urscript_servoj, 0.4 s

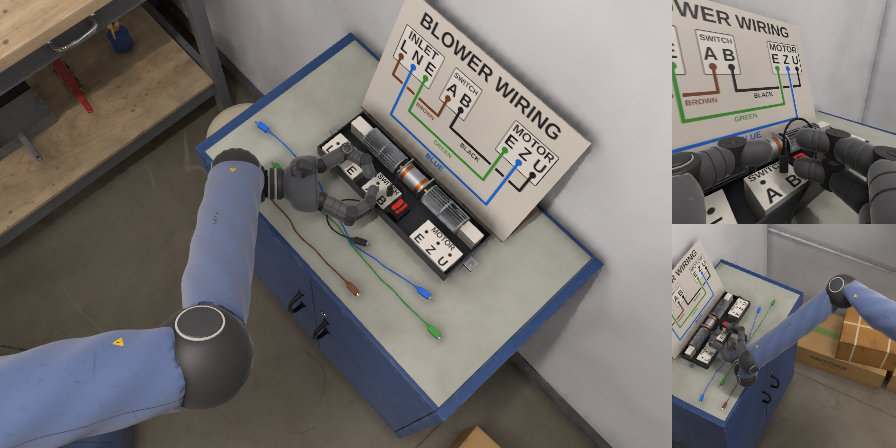R joints 73 36 -112 79 -42 -93 -102, 972 -476 91, 67 -74 -9, -74 -67 -4, 20, tips 0 -22 159, 15 20 160, -15 20 160. Torso joints 902. Base. Camera 536 -735 1184, 28 23 -93, 64 -77 0
servoj([1.2755, 0.6308, -1.9566, 1.3719, -0.7342, -1.6145, -1.7717])
rq_move(222)
set_thumb([0.000, -0.022, 0.159])
set_index([0.015, 0.020, 0.160])
set_middle([-0.015, 0.020, 0.160])
set_torso([0.902])
set_base([0.000, 0.000, 0.0000])

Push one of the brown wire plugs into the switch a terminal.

servoj([1.4947, 0.7720, -2.2198, 1.6392, -0.3771, -1.3494, -1.4937])
rq_move(221)
set_base([0.000, 0.000, 0.0002])
